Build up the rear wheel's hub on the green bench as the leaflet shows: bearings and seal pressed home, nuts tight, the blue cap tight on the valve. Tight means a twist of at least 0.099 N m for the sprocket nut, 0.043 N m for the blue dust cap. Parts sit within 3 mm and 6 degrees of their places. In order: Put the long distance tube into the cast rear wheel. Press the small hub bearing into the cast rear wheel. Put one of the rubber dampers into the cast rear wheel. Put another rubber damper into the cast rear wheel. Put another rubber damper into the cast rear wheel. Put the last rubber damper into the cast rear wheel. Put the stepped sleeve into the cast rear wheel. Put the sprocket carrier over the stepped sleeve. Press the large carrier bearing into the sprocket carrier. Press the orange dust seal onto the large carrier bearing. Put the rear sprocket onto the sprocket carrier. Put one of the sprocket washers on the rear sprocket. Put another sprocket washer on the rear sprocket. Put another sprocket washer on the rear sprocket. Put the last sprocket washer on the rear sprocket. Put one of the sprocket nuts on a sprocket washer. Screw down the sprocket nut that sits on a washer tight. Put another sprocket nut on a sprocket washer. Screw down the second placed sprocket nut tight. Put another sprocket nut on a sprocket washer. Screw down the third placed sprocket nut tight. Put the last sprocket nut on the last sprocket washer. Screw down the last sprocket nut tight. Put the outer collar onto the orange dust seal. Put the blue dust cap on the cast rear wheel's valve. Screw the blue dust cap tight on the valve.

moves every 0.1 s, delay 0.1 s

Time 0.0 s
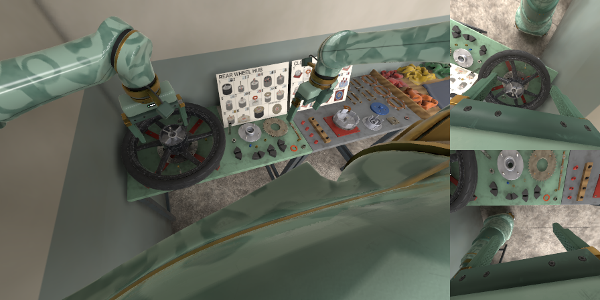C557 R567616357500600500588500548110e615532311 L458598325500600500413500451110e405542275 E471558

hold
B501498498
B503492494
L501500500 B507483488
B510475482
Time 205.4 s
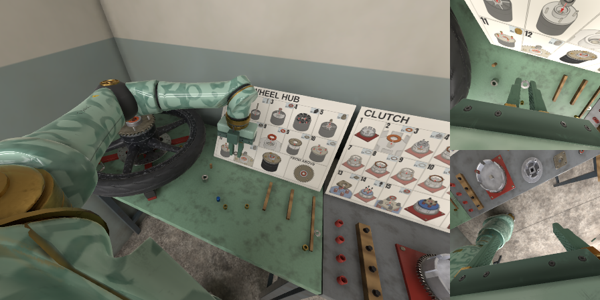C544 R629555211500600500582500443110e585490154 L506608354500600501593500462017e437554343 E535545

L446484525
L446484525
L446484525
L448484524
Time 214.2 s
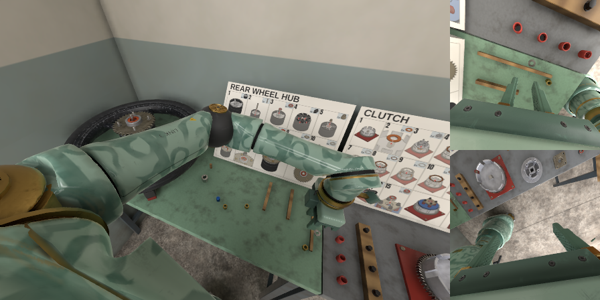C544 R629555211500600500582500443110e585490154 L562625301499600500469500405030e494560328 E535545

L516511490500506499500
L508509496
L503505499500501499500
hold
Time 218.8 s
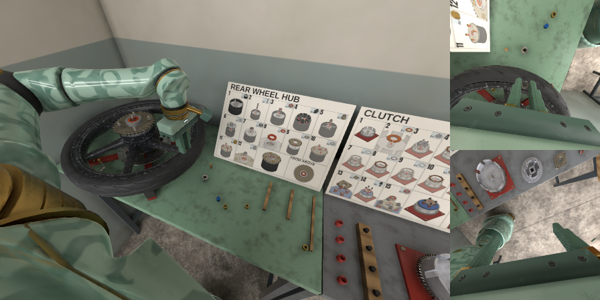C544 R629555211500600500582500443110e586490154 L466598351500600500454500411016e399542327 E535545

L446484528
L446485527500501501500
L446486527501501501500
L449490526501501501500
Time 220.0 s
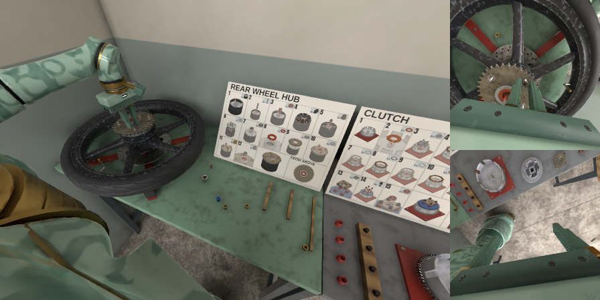C544 R629555211500600500582500443110e585490154 L420593374500600500450500414016e385544311 E535545

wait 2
L499501501
L498503501
L498504500
L499503500
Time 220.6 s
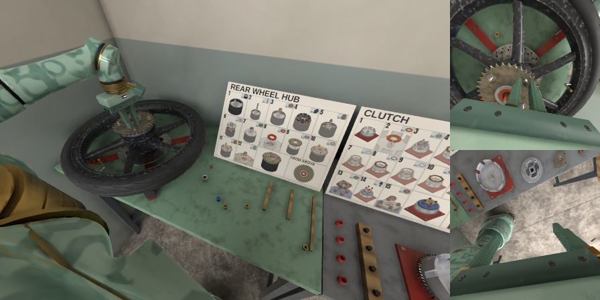C544 R629555211500600500582500443110e586490154 L420594374500600500450500414016e385544311 E535545

L500502500
L500502500
L500502500
L500502500
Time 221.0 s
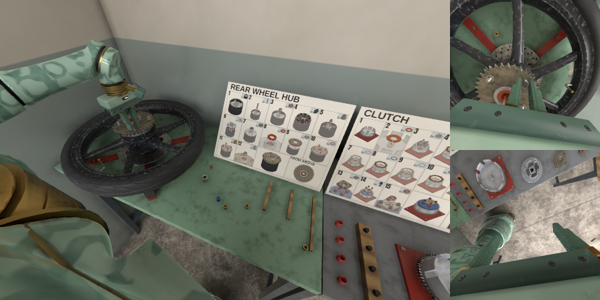C544 R629555211500600500582500443110e585490154 L420595374500600500450500414016e385544311 E535545

hold
hold
hold
L499502500
L499504500
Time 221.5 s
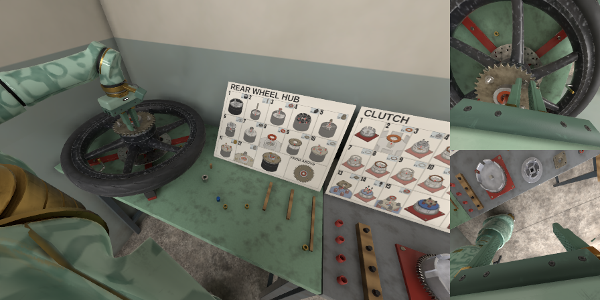C544 R629555211500600500582500443110e586490154 L420596374500600500450500414016e385544311 E535545

L500505500
L500505500
hold
L500500500500500499510
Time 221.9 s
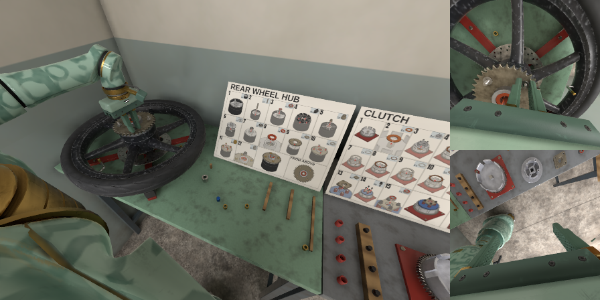C544 R629555211500600500582500443110e586490154 L420598374500600500450500413016e385544311 E535545

L500499500500500499508
hold
hold
L500499499
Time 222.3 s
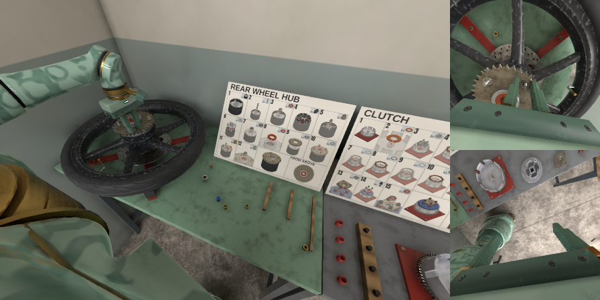C544 R629555211500600500582500443110e586490154 L420598375500600500450500414024e385544311 E535545

L500493499
L502486499500499501503
L510482494500491501500
L520482489500482500500
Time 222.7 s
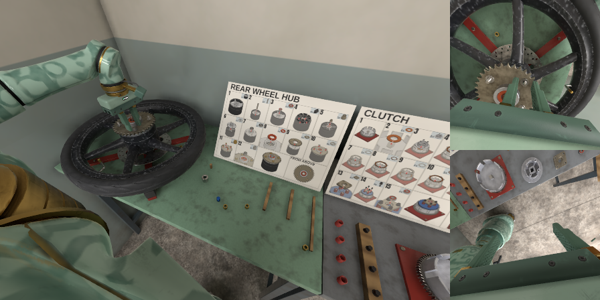C544 R629555211500600500582500443110e586490154 L421594374500600500452500412027e385544311 E535545

L530488483500471500500
L539496478500463500500
L546505474500463500500
L551512471499465499500
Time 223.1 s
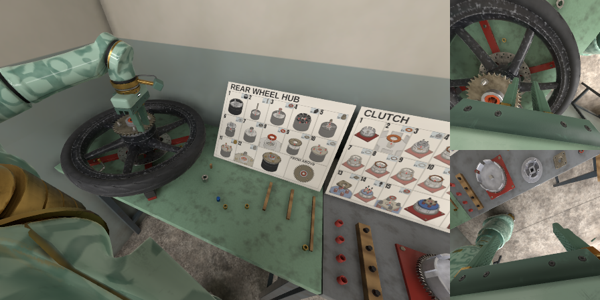C544 R629555211500600500582500443110e586490154 L435590366499600501497501400027e386544313 E535545

L553517470499463499500
L554519470500460499500
L553519470500459499500e522498524
L552520469500459499500e529498527
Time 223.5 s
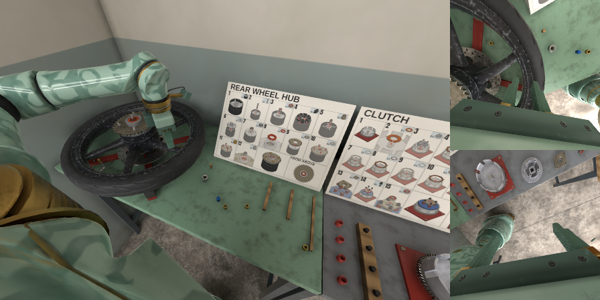C544 R629555211500600500582500443110e586490154 L458598353499600500552501415027e392544320 E535545

L552521470500459499500e535498529
L552522470499459499500e540504529
L552523471500459499500
L552525470500458500500
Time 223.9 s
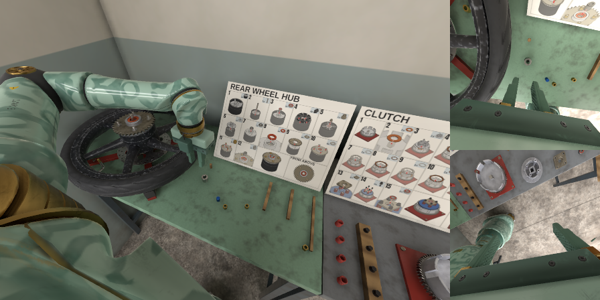C544 R629554211500600500582500443110e585490154 L481607339499600500592501462027e407543332 E535545

L551524470500458499500
L552525470500459499500
L549524472500463499500
L544523474500468499500
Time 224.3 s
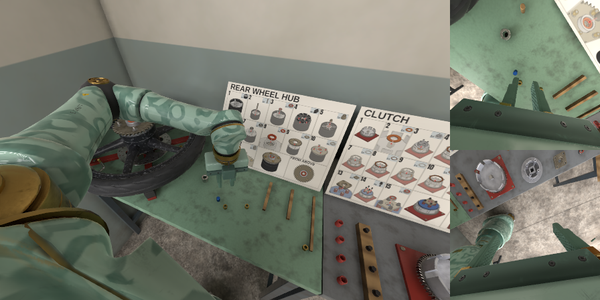C544 R629555211500600500582500443110e585490154 L503618327499600500597501523027e430552342 E535545

L535520480500473499500
L525517486500478500500
L514513492500486500500
L506510496500493499500
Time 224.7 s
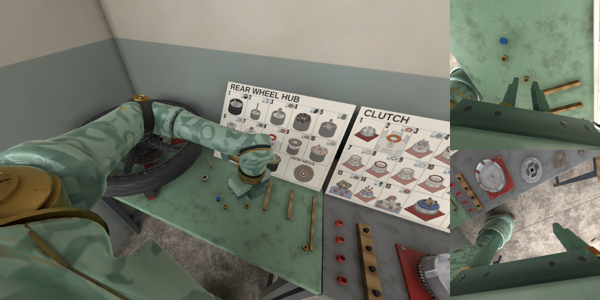C544 R629555211500600500582500443110e585490154 L517626319499600500582501558027e448563342 E535545

hold
hold
L500500500
hold
hold
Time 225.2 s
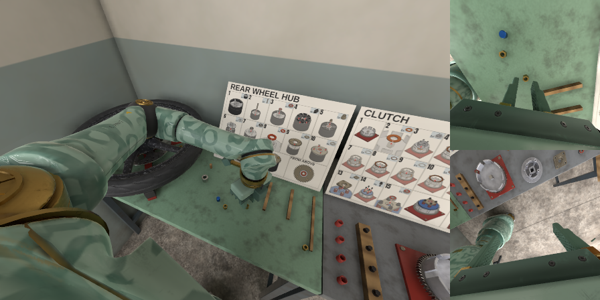C544 R629555211500600500582500443110e585490154 L518628318500600500579500561027e449565342 E535545

hold
L500503500500499500500
L500507500500498500500
L500512500500498500500
L501514500
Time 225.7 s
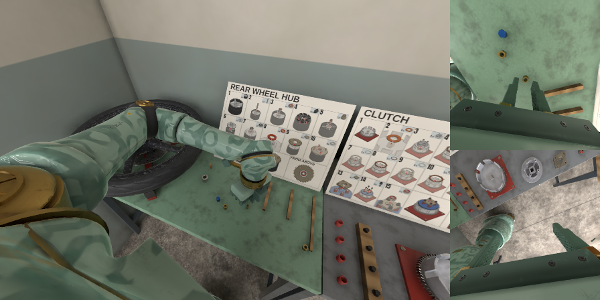C544 R629555211500600500582500443110e585490154 L518630319500600500578500562027e450566342 E535545

L500511500501499500500
L500507500501499500493
L500504500500500500500
L500501500500500500487
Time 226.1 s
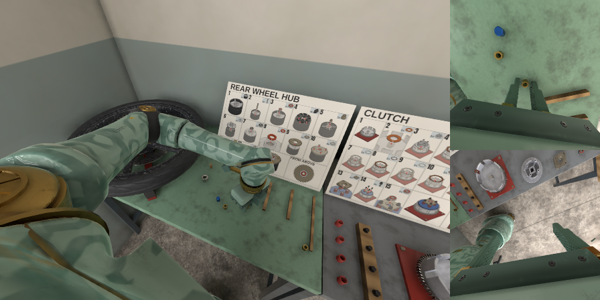C544 R629555211500600500582500443110e585490154 L518635319500600500577500563020e450569341 E535545

hold
hold
hold
hold
L500493500
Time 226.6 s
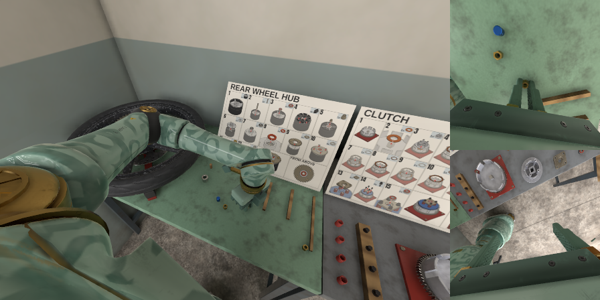C544 R629555211500600500582500443110e585490154 L518635319500600500577500563012e450569341 E535545

L498486501
L491481505500496500500
L483477512500490500500
L471474521499483500500
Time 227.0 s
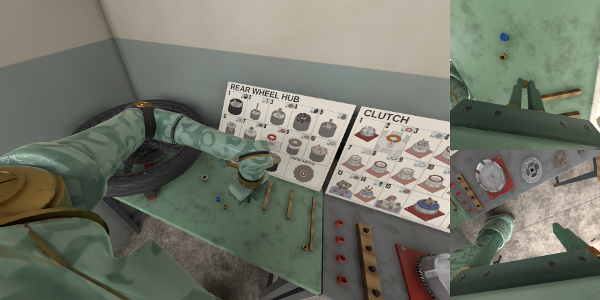C544 R629555211500600500582500443110e585490154 L516629320500600501574499567012e448566342 E535545

L461474528499478500500e455480499
L457474531500476500500
L456473531500475501500
L456473531500475501500
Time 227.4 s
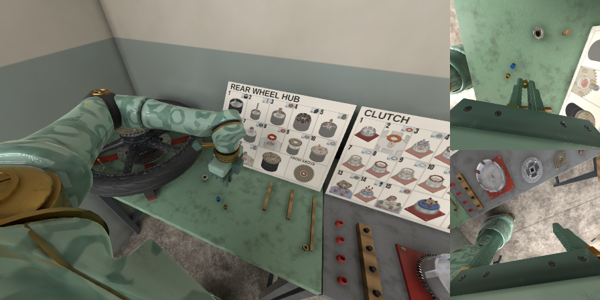C544 R629554211500600500582500443110e585490154 L499617333501600500548499588012e429558341 E535545

L456473532500475501500
L455474533500474501500
L455475533500474501500
L454477533500475501500
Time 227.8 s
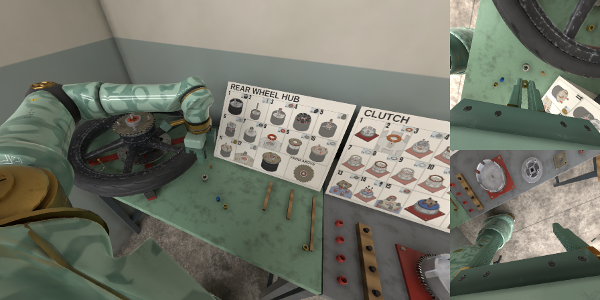C544 R629554211500600500582500443110e585490154 L480605347500600500511500599012e410551334 E535545

L454478534500475501500
L454479535500474500500
L453481534501475500500
L452482534501476501500
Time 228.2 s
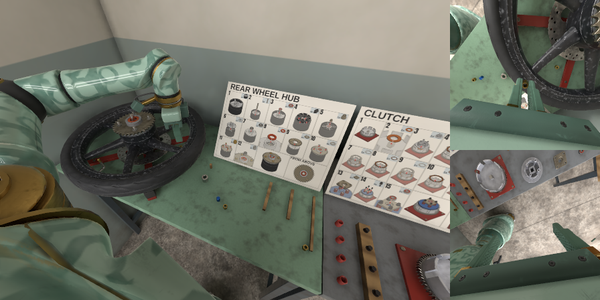C544 R629554211500600500582500443110e585490154 L459596362501600500473501596012e398546326 E535545

L453483534500477501500
L453485535500476501500
L452487535501476501500
L450491535501474501500
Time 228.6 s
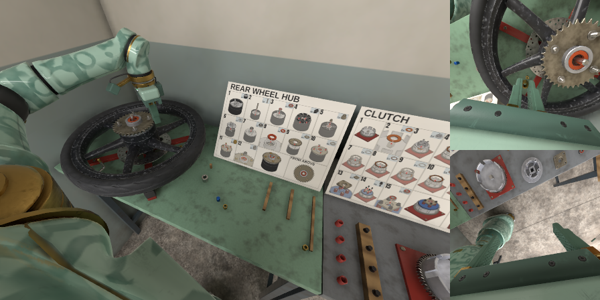C544 R629554211500600500582500443110e585490154 L439589377501600499440501580012e393544322 E535545

L451496535501474501500
L454500533501476502500
L459504530501478502500
L467508524501482501500
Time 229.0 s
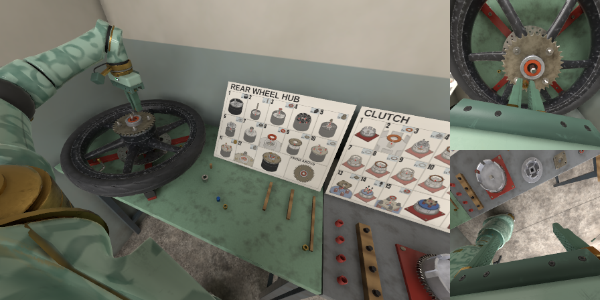C544 R629554211500600500582500443110e585490154 L418587392501600499415501552012e395544323 E535545

L475511519501486501500e510498509
L485511512501491501500e507499505
L493508506501495501500
hold
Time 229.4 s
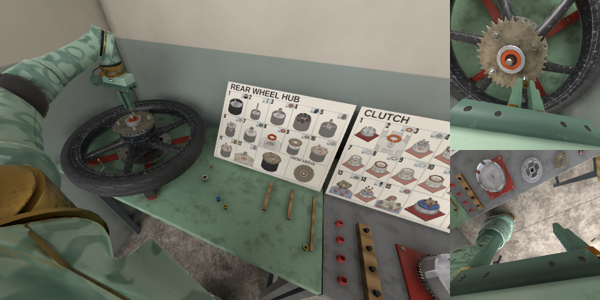C544 R629554211500600500582500443110e585490154 L409592399501600500406501535012e399544327 E535545

hold
L500500500
hold
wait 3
L501502500
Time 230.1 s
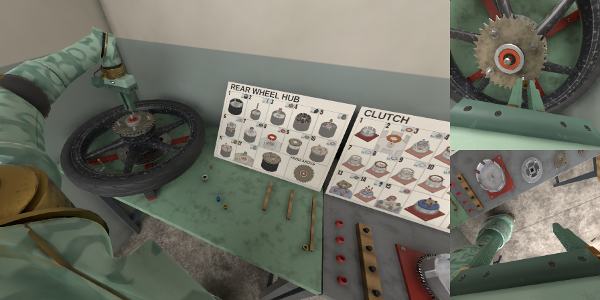C544 R629555211500600500582500443110e586490154 L409592399500600500406500535012e400545327 E535545

L503504500
L502504500
L501504500
L500504500
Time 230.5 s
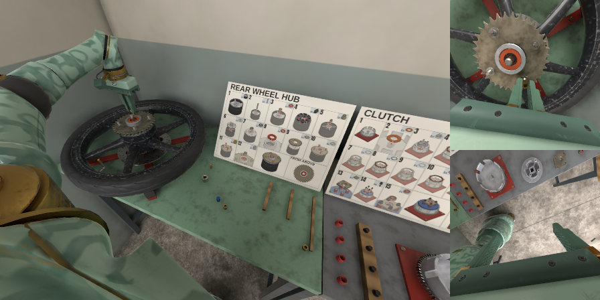C544 R629555211500600500582500443110e585490154 L410594399500600500406500535012e400545328 E535545

L500504500
L500504500
L500503500
hold
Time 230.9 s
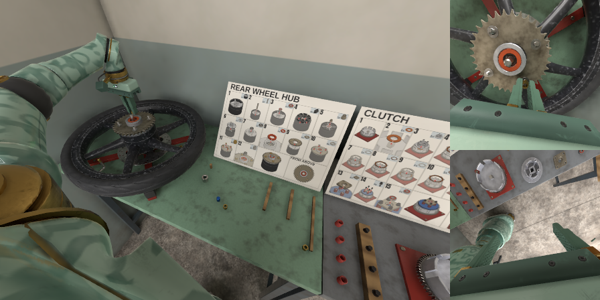C544 R629555211500600500582500443110e586490154 L410596399500600500406500535012e400546328 E535545

L499500500
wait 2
L499500500500524500500
L500500500499548500500
L499500500499556500500
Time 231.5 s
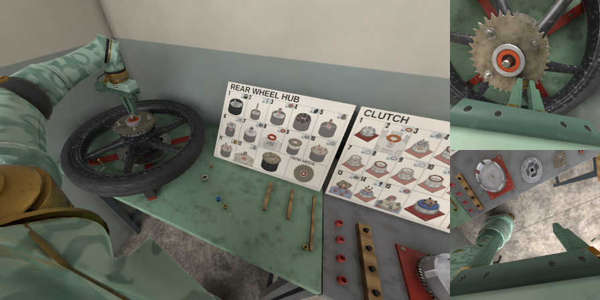C544 R629555211500600500582500443110e585490154 L410596400500600500412500548012e400546328 E535545

L499500500500557500500
L499500500500558500500
L499500500500557500500
L499500500500557500500
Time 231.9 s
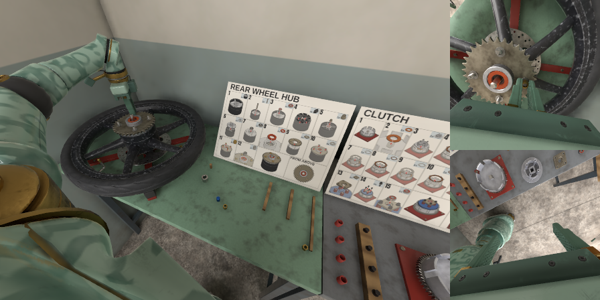C544 R629555211500600500582500443110e585490154 L410596399500600500480500598012e400545328 E535545

L499500500500556500500
L499500501500557500500
L499500501500557500500
L499500501500557500500
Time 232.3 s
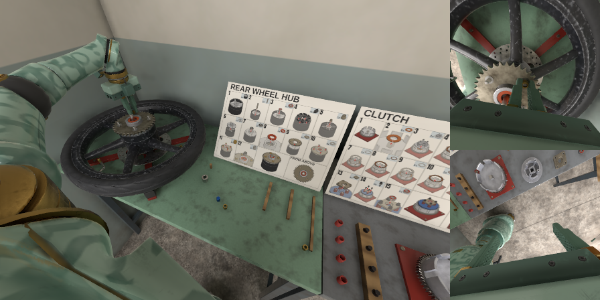C544 R629555211500600500582500443110e585490154 L410596399500600500563500578012e400545328 E535545

L499500501500557500500
L499500501500557500500
L499500501500557500500
L500500501500557500500
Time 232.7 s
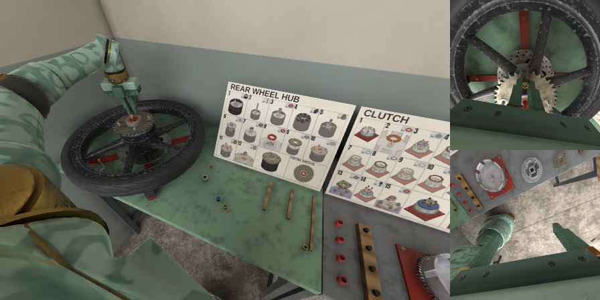C544 R629555211500600500582500443110e585490154 L410597399500600500600500502012e400545328 E535545

L500500501500557500500
L500500501499557500500
L500500501499557501500
L500500501500557500500
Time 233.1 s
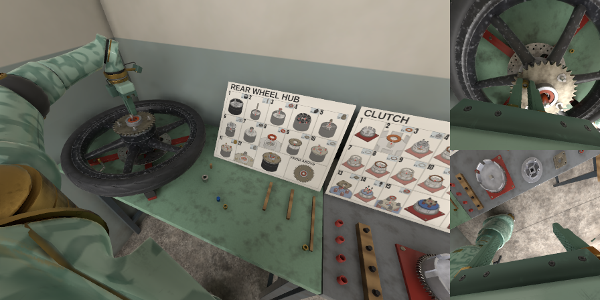C544 R629555211500600500582500443110e586490154 L410597399500600500566500425012e400544328 E535545

L500500501500557500500
L500500501500556500500
L501500500500553500500e499495501
L501500500500533500500
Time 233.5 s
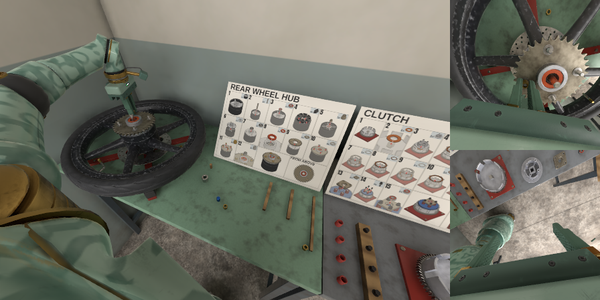C544 R629555211500600500582500443110e586490154 L410597399500600500485500401012e400544328 E535545

hold
hold
hold
L500500500499500500510
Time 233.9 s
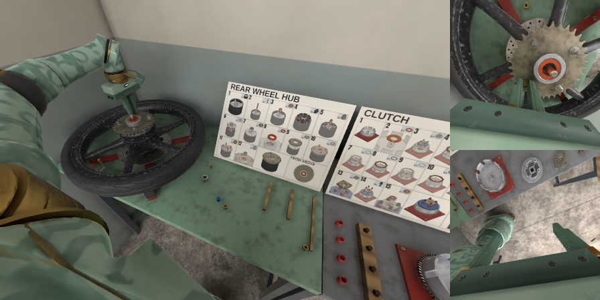C544 R629555211500600500582500443110e586490154 L410597399500600500458500409012e400543327 E535545

L500500500499501500507
hold
hold
L500500499501486500500
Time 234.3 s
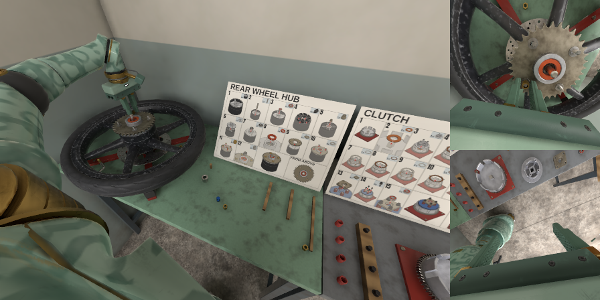C544 R629555211500600500582500443110e585490154 L410597399500600500457499410019e400543328 E535545

L500500500501462500500
L500500500500446500500
L500500500500443500500
L500499500501442500500
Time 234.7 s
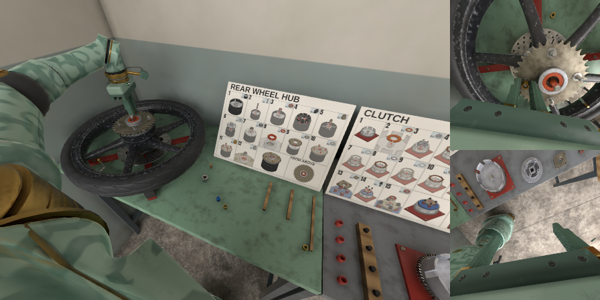C544 R629554211500600500582500443110e585490154 L410597400500600499515499401019e400543328 E535545

L500499499501441500500
L499500499501442500500
L500500500501442500500
L500499500501442500500
